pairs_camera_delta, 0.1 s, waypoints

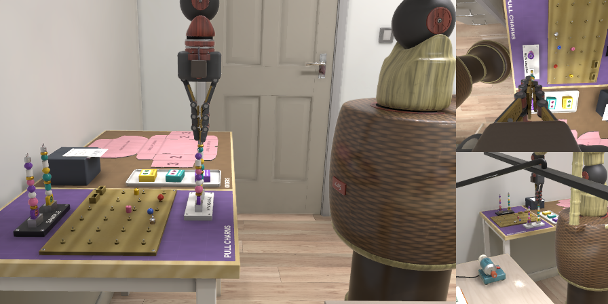R -63 -44 904, -1 96 28, -100 -1 -1, 0. Base. Camera 368, 1 -96 -27

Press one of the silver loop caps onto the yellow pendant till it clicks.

position x=-1 y=-1 z=+0 rotation rx=-0.2 ry=+0.1 rz=-0.3 grip=-1 | base forward=+0 left=+0 turn_left=+0.0
